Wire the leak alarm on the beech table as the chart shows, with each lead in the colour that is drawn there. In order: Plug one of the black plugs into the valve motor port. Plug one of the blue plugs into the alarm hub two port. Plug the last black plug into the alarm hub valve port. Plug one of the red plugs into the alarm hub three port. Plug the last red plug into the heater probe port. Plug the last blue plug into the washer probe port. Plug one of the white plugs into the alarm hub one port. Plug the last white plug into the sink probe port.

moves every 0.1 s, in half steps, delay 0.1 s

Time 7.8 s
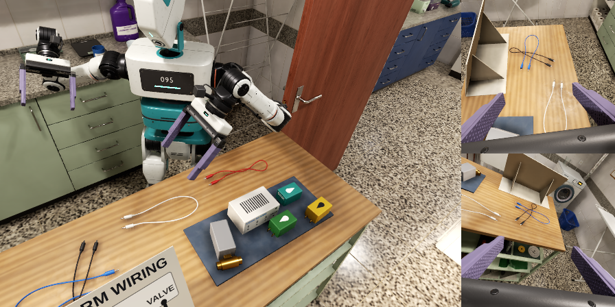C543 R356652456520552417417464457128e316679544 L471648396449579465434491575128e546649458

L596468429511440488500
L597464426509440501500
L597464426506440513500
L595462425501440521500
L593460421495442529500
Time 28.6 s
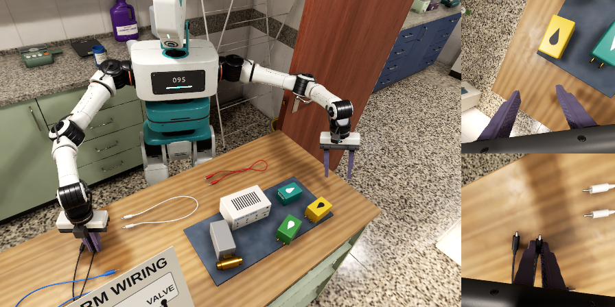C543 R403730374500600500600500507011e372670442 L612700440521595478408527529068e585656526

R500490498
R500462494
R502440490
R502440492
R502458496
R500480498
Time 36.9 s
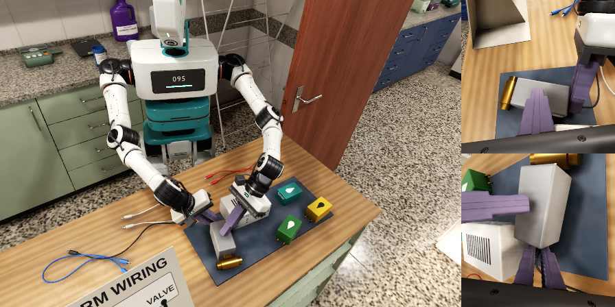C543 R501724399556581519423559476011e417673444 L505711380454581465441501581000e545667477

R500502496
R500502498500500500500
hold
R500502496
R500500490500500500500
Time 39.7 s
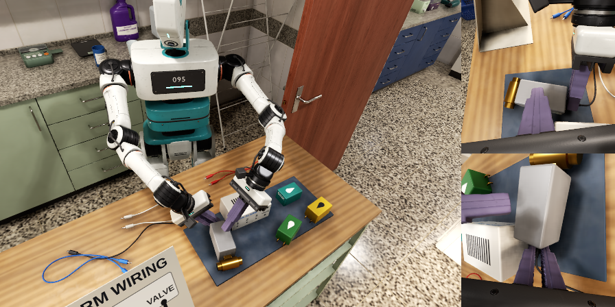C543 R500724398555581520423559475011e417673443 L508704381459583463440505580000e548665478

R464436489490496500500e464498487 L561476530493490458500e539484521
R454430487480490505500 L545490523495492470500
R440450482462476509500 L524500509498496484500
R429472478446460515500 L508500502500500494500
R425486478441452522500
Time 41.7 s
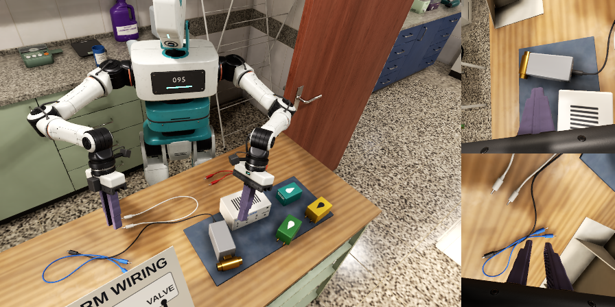C543 R421700376510591459581469451023e357659446 L520700387486589457439527575000e556661483

R422488482489438540500
R430488484491444536500
R446492489495458528500
R464494493497472520500
R482498494498486510500
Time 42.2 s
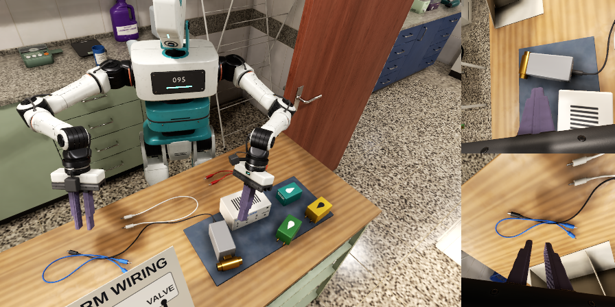C543 R403697372503589455600496499023e347655451 L520700387486589457439527575000e556661483

hold
R500500500
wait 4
R500500502
R500498504
hold
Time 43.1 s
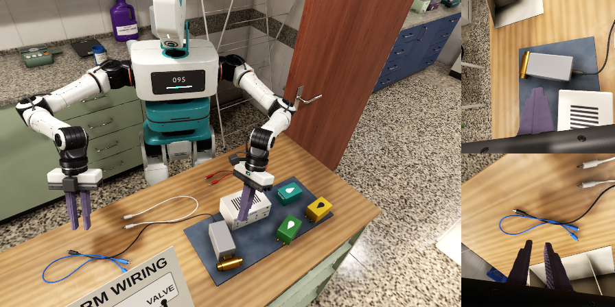C543 R401697371503589455600498503023e346654452 L520700387486589457439527575000e556661483

hold
hold
R486504504500514494500 L480492516500498498500
R472508507502530488500 L459484533500498496500
R456510511503546480500 L437474552498498494500
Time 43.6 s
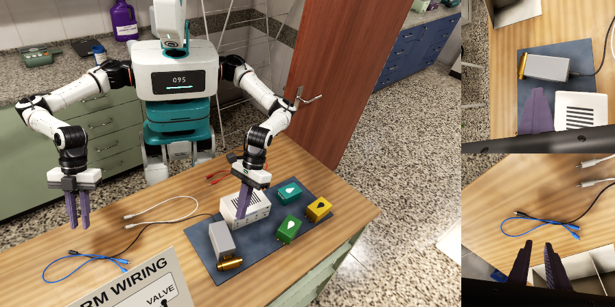C543 R399697372502589455600495496023e345655452 L517699389487589457439527574000e556661483

R448512513505558476500 L424468564498496494500
R440514516505566474500 L414464570500496496500
R438514516503570472500 L406462574
R438512516503570472500 L404464574502500504500
R438512518503570472500 L404462574500500508500
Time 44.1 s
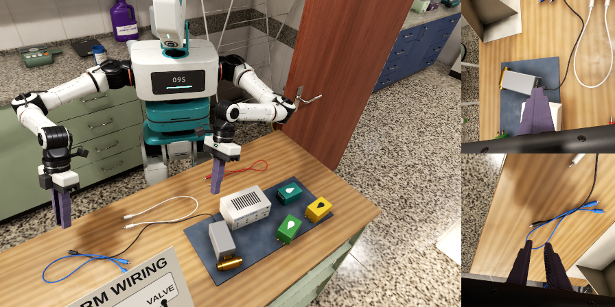C543 R384700376498591458577474441023e338656459 L494689407491589455438531572000e555658482

R438510516501572474500 L406462572498500510500
R438510516501572476500 L406462570494500512500
R438510516501572476500 L410464568492502514500
R438510516501572474500 L418466562490502514500
R440510518505570474500 L435474546492500510500
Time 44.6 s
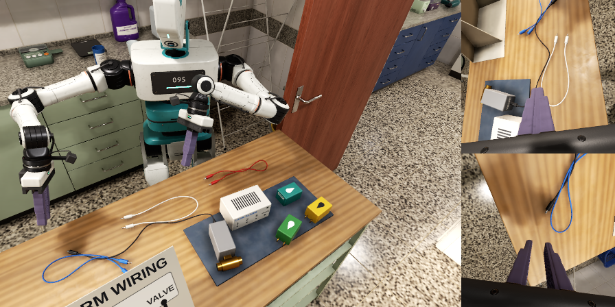C543 R367703380494593463515464408023e332657466 L469679426482585450435528571000e548655477

R440514518507570476500 L457484531494500506500
R440518518511572478500 L478492515498502504500
R444520519515572478500
R445520521517570480500
R445522521522570481500
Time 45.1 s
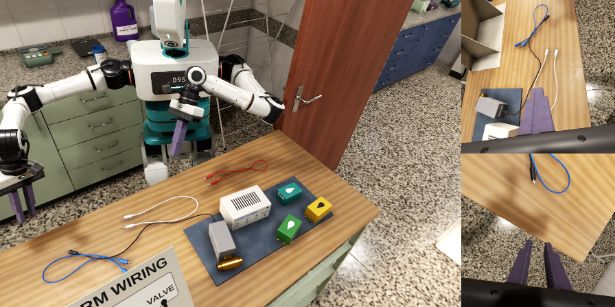C543 R353707385494597475452475416023e329657470 L461676432478582447434528570000e543653474

R448522519524566483500
R456522517522558487500 L500500500
R466516515518544494500
R478510511514530498500
R488506506506516500500
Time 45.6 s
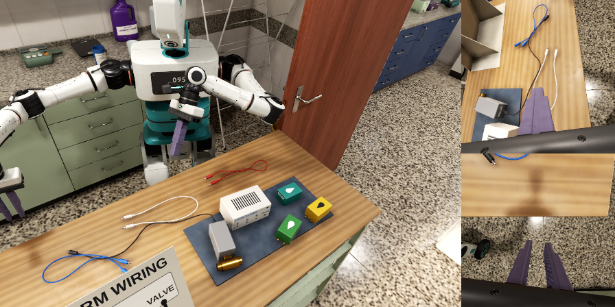C543 R339713390500600498410499456023e333658465 L461676432478582447434528570000e543654474

hold
hold
hold
hold
B500500507
B500500520
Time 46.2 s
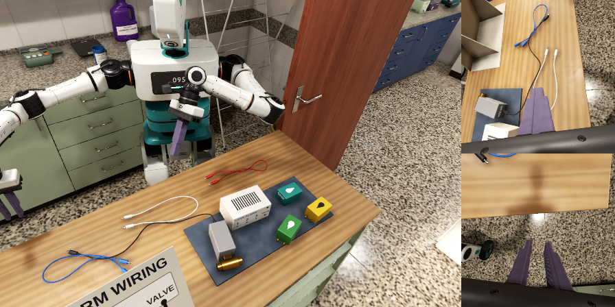C543 R338713390500600500409500460023e333658465 L461676432478582447434528570000e543654474

R504500498 B500500535
B500500548
R504498498 L502500500 B500500558
L502500500 B500500566
B500500571
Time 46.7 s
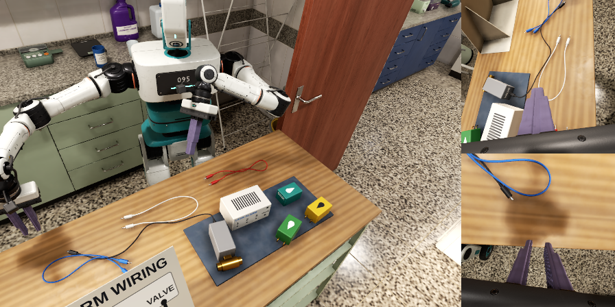C543 R361713376500600500415500447023e346658449 L476676435486582444425528560000e552654488

R502500498 L502500500 B500500573
B500500571
R500500500 B500500566
B500500559
R497500501 B500500550
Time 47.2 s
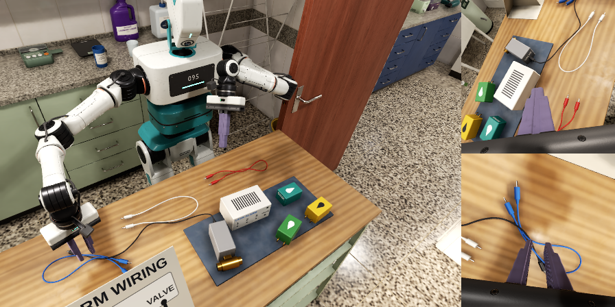C543 R409713359500600500433500426023e374658425 L504676446501582443412528538000e562654518

B500500538
L498500499 B500500523
R496500500 B500500509
L497500498
hold
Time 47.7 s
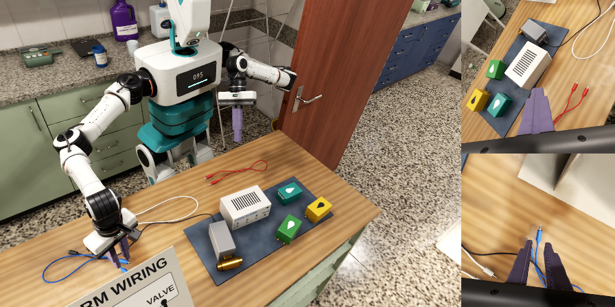C543 R431713355500600499442499418023e389658417 L515676454508582443408528527000e564654532

R500500500
hold
hold
hold
R501520498
R502542497
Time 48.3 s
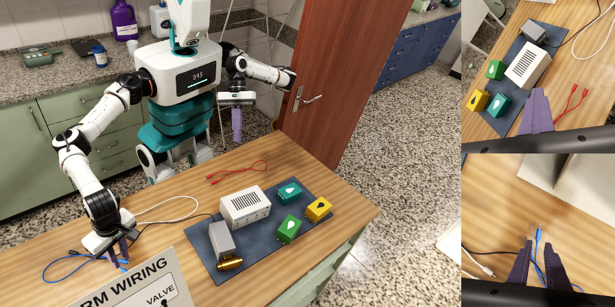C543 R431713355500600499442499418023e388658417 L515676454508582443408528527000e564654532

R503554495
R503554495
R502546497
R501534498
R500526500
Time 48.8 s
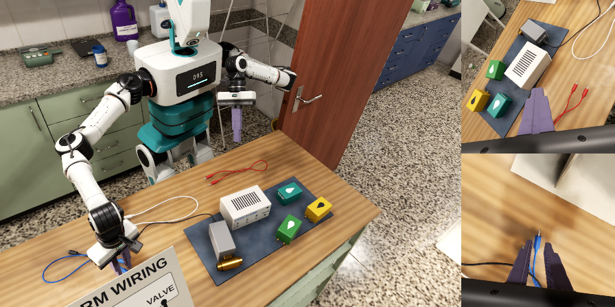C543 R431725354500600500442500418023e389662417 L515676454508582443408528527000e564654532

R500522500
R500512500
hold
hold
R500504500502500501477
hold
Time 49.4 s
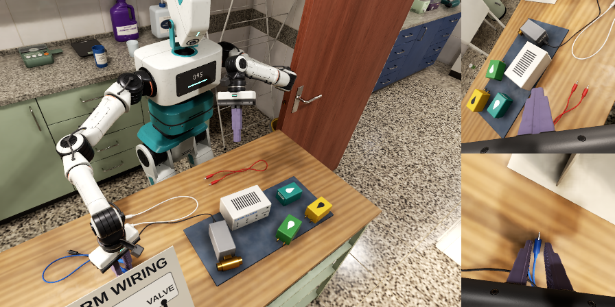C543 R431730354500600499442500418023e389663417 L515676454508582443408528527000e564654532

hold
hold
hold
hold
R497488501
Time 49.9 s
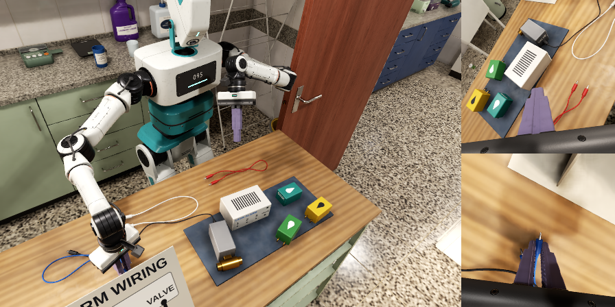C543 R431730354500600500442500418011e390663417 L515676454508582443408528527000e564654532

R494462503
R491442504498500499500
R493440505
R495456504
hold
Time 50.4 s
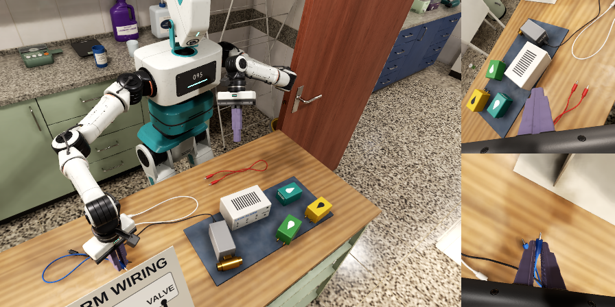C543 R430720355500600499442499418011e387660417 L515676454508582443408528527000e564654532

hold
R500500500
hold
hold
hold
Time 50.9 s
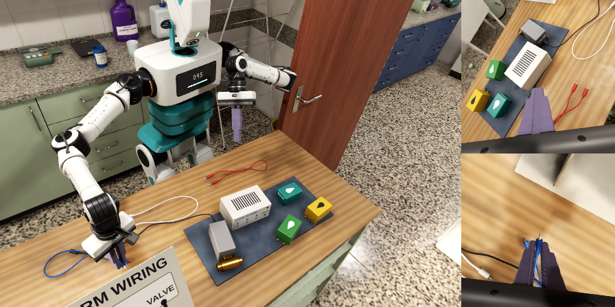C543 R429717356500600500442500418011e387659417 L515676454508582443408528527000e564654532

R520488505494486499500 L502512480503498502500
R544474511488468498500 L504524456506494506500
R569460516481450496500 L504538431507490508500
R585452520477438496500 L505546413506488510500
R596450524476430498500 L506550403501488510500
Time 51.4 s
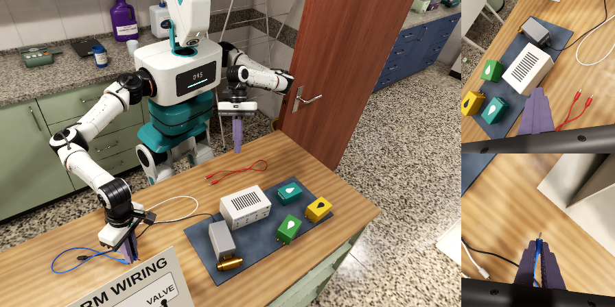C543 R441711358503599489467490406011e386658418 L516682442507585447405522523000e561655527

R602452527477426501500 L508550399495486509500
R603460528477426503500 L508552404491486509500
R603466528478426506500 L507550414487490507500
R606476532481424510500 L503544445488494505500
R608484533484424512500 L502538476492496502500
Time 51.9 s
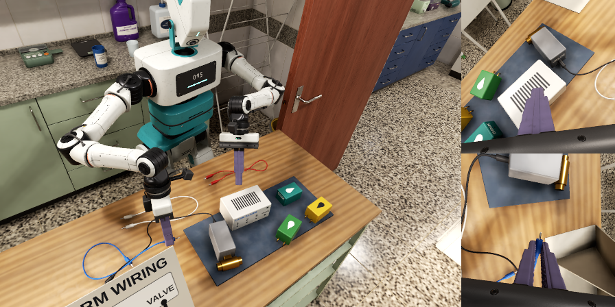C543 R468700366514595473536470412011e393658415 L518696418506583445402515512000e551661517

R605492534489426512500 L501522494
R602498534491426511500 L501508498
R601504536495426513500
R601506536497426514500 L500500500
R599508537500426512500
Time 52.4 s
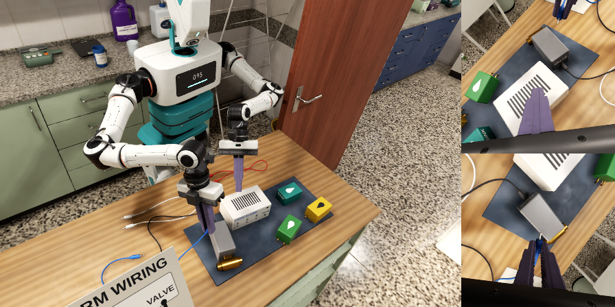C543 R497699376520595478587472460011e412658412 L518700416507582442402515510000e550664518

R594508537504428509500
R591510537507428508500
R590512536509430508500
R578512532510440506500
R568512526511448501500
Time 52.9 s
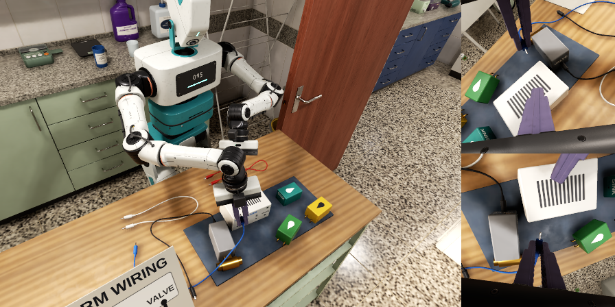C543 R522702386520598500596481522011e440654416 L518700416506581442402515510000e550664518

R551518519507458499500
R532530513503474499500
R515532506501488498500
hold
R501504498
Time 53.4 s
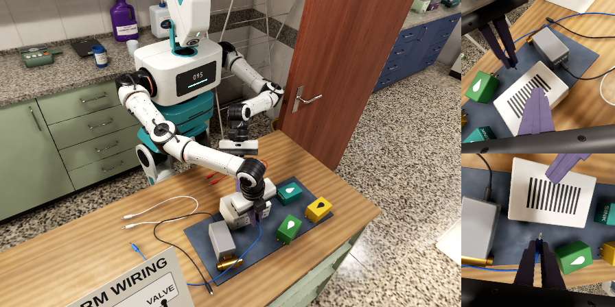C543 R532708390518598510586479546011e458652425 L518700416506581442402515510000e550664518

hold
hold
hold
R499518502 L499518502
R499538502 L501534503
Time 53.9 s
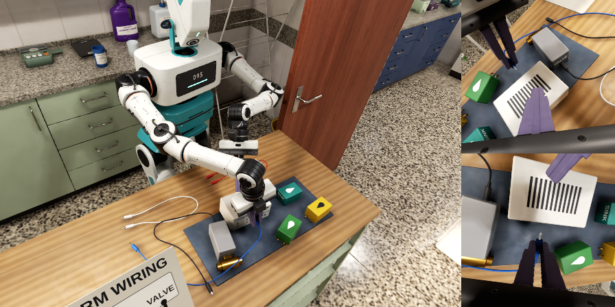C543 R532708390519598510586479546011e458652425 L518700416506581442402515510000e550664518

R499552502 L501536503
R499554502 L501530503
R498550503 L502526501503500499500
R498540503 L504526500
R494528506 L506532501505498498500
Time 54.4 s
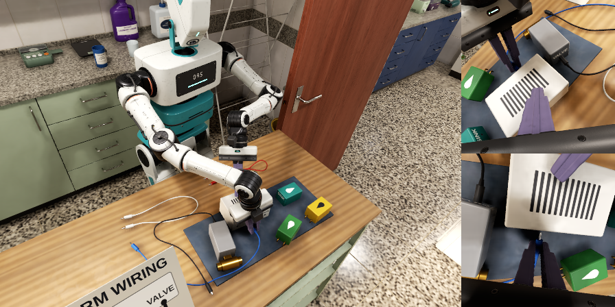C543 R532721391519598510586479546011e456659425 L518707417506582443402515510000e550668519

R495516509 L508542502507498499500
R497508505 L510544503
hold
hold
hold
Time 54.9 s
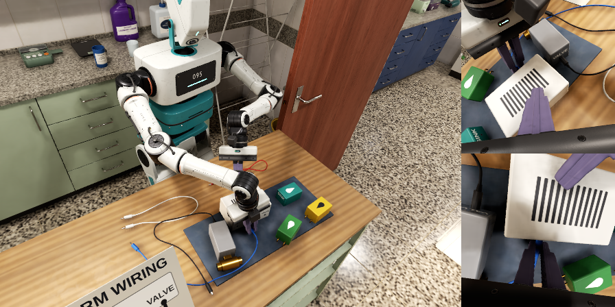C543 R530724393519598510586479546011e453662423 L518707417506581442402515510000e550669519

hold
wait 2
R504504493
R504506493
hold
hold
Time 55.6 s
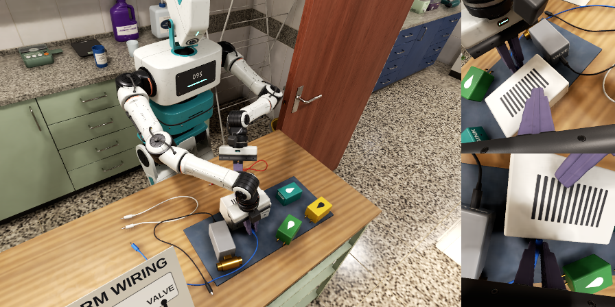C543 R531724393519598510586479546011e454662424 L518707417506581442402514510000e550669519

hold
R500504500
R498504503
R497504505501500503500
R499506506
R499504506503498502500
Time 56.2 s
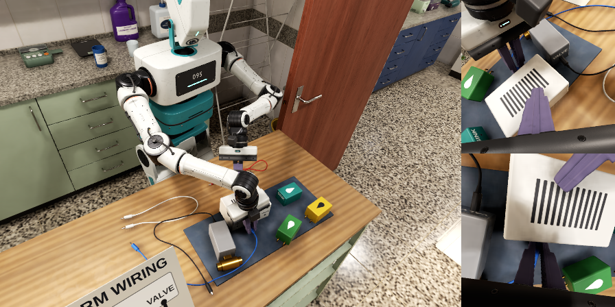C543 R530724394518598509586479546011e452662423 L518707417506581442402514510000e550669519

R500506504
hold
R501504503
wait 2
R498504508
R494504515
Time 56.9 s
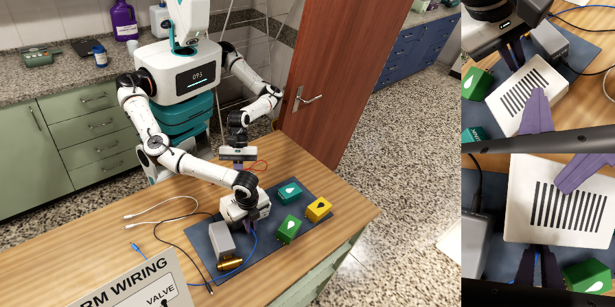C543 R530724394518598510586480547011e452662423 L518707417506581442402514510000e550669519

R496506516
R496506516505498503500
R496508519509498505500
R495508520
R498508515
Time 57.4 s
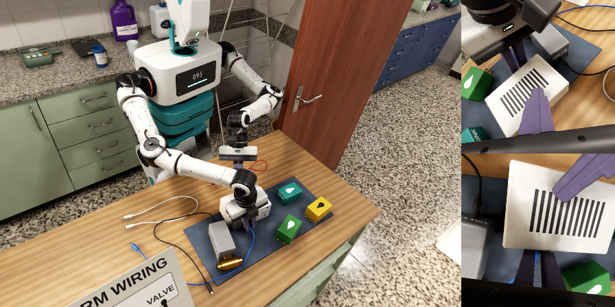C543 R529724396517598510586480546011e450663422 L518707417506581442402514510000e550669519

R497508517508496502500
hold
hold
hold
R501506507503498502500
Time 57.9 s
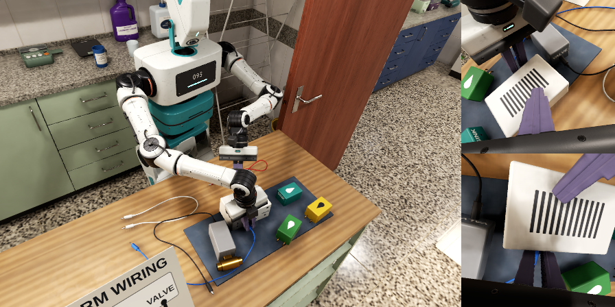C543 R529724396518598511586479546011e449663421 L518707417506581442402514510000e550669519

R503504499500500500500
R503502495498500499500
R504502493
R504502493500502500500
R503504495
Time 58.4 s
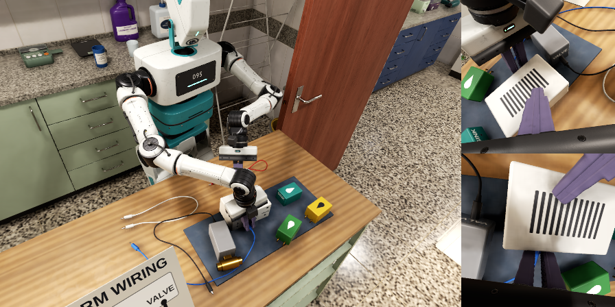C543 R529724396518598510586479546011e449664421 L518707417506581442402514510000e550669519

R502504501502500501500
R499506506503498502500
R500506509
R501506507 L508540502
R501506503 L504520500505500498500
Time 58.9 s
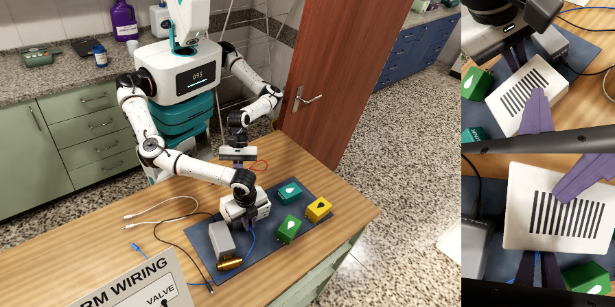C543 R529724396518598509586479546011e449664421 L518707417506581442402514510000e550669519

R501504498502500501500 L500500500500500500500
L500496500
L500496500
hold
hold
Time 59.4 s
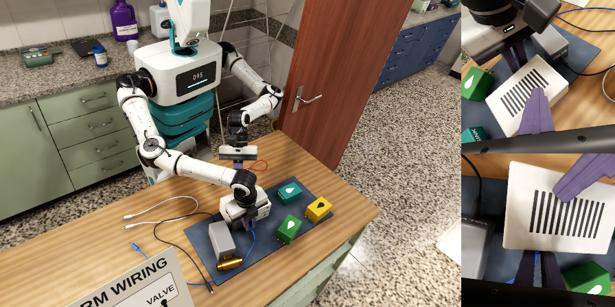C543 R529724396518598510586479546011e449663421 L518707417506581442402514510000e551668519

R501504498500500500512 L502484501
R501500498 L503466504502500501500
R497482496 L506454515506500501500
R493456492498500499500 L509452525509500500500
R486422488491500495500 L508462530510500499500
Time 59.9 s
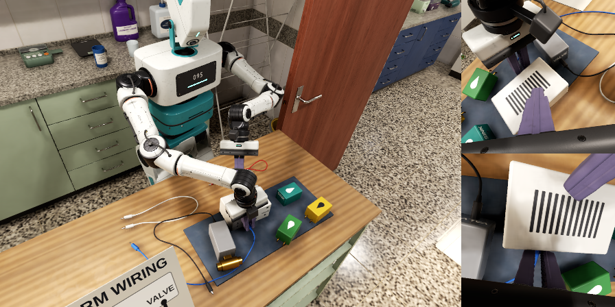C543 R529724396517598511586480546011e449663421 L518700418506582444401514510000e551664519

R478416486482502495500 L507478524509500500500
R469436478471504491500 L504490514
R464460475461504487500 L503498504503500499500
R460474478459504486500
R469478482466504488500
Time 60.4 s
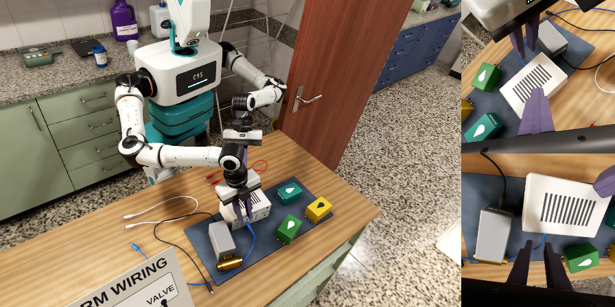C543 R522706391525596488586483548023e434658415 L520694423506586449401513511000e553660519

R479484488477502492500
R491494495489500496500 L500502500
hold
hold
hold
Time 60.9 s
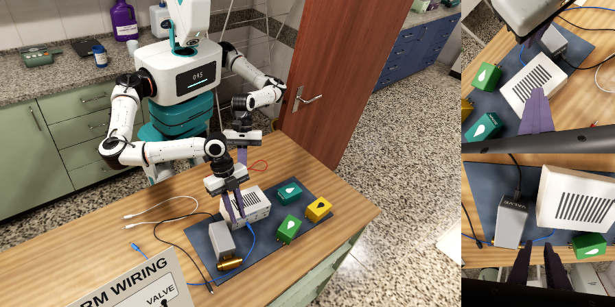C543 R517702388532590470586486549023e423658413 L520694423506586449402513511000e553660519

hold
R499500502
R498498503
R498498503
hold
hold
